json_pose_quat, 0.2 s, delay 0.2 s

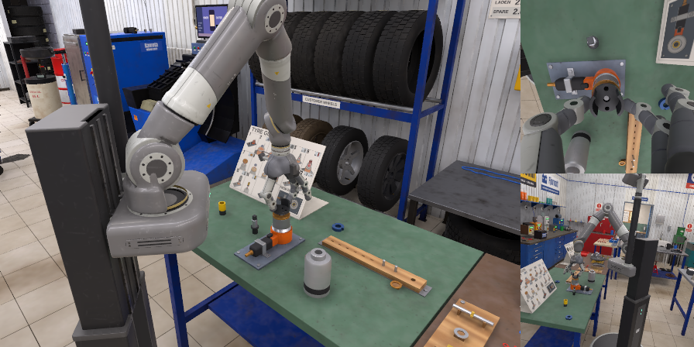R 389 313 159, 2 1 -100, 83 56 2, 50, tips 0 -38 176, 30 95 176, 0 35 178, -30 95 176. Base. Camera 229 -784 752, 8 91 -40, 100 -9 -2
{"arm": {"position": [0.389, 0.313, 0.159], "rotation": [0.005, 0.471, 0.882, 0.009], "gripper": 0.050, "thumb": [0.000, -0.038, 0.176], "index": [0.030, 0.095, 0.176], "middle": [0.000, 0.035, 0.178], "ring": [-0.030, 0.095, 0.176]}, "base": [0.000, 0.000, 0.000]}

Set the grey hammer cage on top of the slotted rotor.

{"arm": {"position": [0.389, 0.312, 0.157], "gripper": 0.057, "thumb": [0.000, -0.043, 0.176], "middle": [0.000, 0.039, 0.178]}}
